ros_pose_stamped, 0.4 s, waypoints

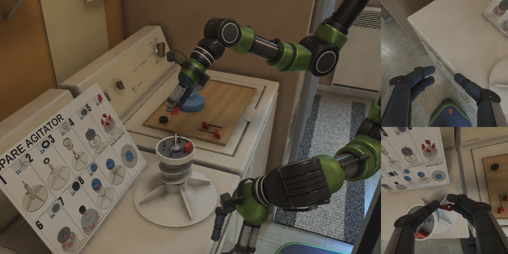R 613 179 246, 45 5 -89, -13 -98 -12, 18, tips 0 -18 145, 12 12 145, -12 22 146. L 400 520 137, 39 31 -87, 62 -79 0, 36, tips 0 27 146, 12 -26 147, -12 -26 147. Base. Camera 341 1038 776, 21 -80 -56, -97 -26 1
right_pose: {position: {x: 0.6131, y: 0.1791, z: 0.2457}, orientation: {x: -0.969, y: 0.079, z: -0.231, w: 0.043}}
right_gripper: {position: 0.0180}
right_thumb: {thumb_x: 0.0000, thumb_y: -0.0178, thumb_z: 0.1451}
right_index: {index_x: 0.0115, index_y: 0.0125, index_z: 0.1447}
right_middle: {middle_x: -0.0115, middle_y: 0.0223, middle_z: 0.1465}
left_pose: {position: {x: 0.4003, y: 0.5201, z: 0.1371}, orientation: {x: -0.913, y: -0.315, z: -0.244, w: 0.084}}
left_gripper: {position: 0.0358}
left_thumb: {thumb_x: 0.0000, thumb_y: 0.0269, thumb_z: 0.1456}
left_index: {index_x: 0.0115, index_y: -0.0260, index_z: 0.1466}
left_middle: {middle_x: -0.0115, middle_y: -0.0260, middle_z: 0.1466}
base: {forward: 0.0000, left: 0.0000, turn_left: 0.000}

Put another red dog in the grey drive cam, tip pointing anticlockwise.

right_pose: {position: {x: 0.6127, y: 0.2773, z: 0.2507}, orientation: {x: -0.965, y: 0.061, z: -0.243, w: -0.076}}
right_gripper: {position: 0.0027}
right_thumb: {thumb_x: 0.0000, thumb_y: -0.0117, thumb_z: 0.1433}
right_index: {index_x: 0.0115, index_y: 0.0119, index_z: 0.1446}
right_middle: {middle_x: -0.0115, middle_y: 0.0112, middle_z: 0.1430}
left_pose: {position: {x: 0.4001, y: 0.5195, z: 0.1370}, orientation: {x: -0.914, y: -0.315, z: -0.244, w: 0.081}}
left_gripper: {position: 0.0368}
left_thumb: {thumb_x: 0.0000, thumb_y: 0.0266, thumb_z: 0.1450}
left_index: {index_x: 0.0115, index_y: -0.0256, index_z: 0.1461}
left_middle: {middle_x: -0.0115, middle_y: -0.0256, middle_z: 0.1461}
base: {forward: 0.0001, left: 0.0001, turn_left: 0.000}
